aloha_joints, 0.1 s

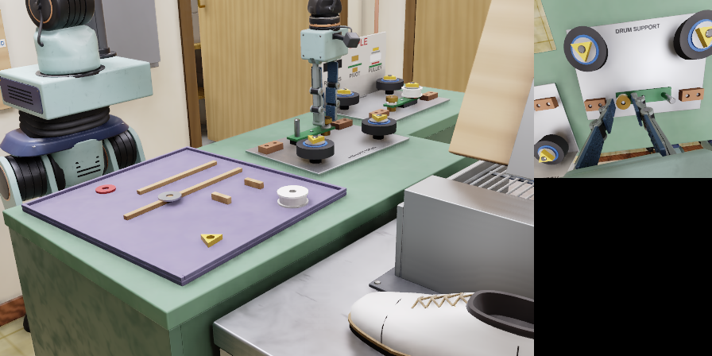R joints -13 51 40 87 -37 56 -123, 470 349 55, 0 0 -100, 11 -99 0, 36. Torso joints 428. Base. Camera 1318 -659 417, -67 65 -36, 71 71 -4
[-0.222, 0.889, 0.691, 1.514, -0.641, 0.974, -2.155, 0.26, 0.428, 0.000, 0.000, 0.000]

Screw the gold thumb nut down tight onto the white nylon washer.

[-0.192, 0.910, 0.746, 1.515, -0.693, 0.994, -2.394, 0.26, 0.428, 0.000, 0.000, 0.000]
